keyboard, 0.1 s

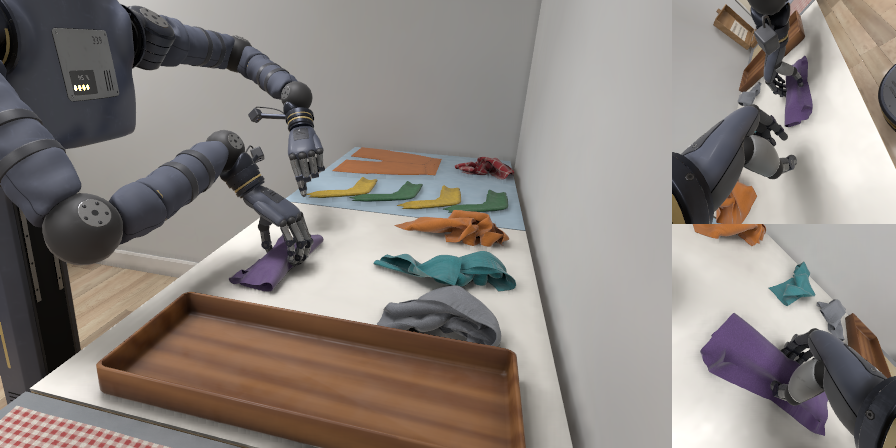R -88 382 877, 2 100 0, 96 -2 -27, 44, tips 15 23 124, 21 83 126, 4 81 126, -13 78 121, -27 79 109. L -63 308 1075, 17 98 -5, -6 6 100, 15, tips 15 -25 124, 15 -68 125, 7 -44 74, -10 -41 66, -21 -39 60. Base. Camera 401, 1 34 94, 100 -4 0

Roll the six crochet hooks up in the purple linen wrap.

R> x15 ring 0 -2 0 L> x1
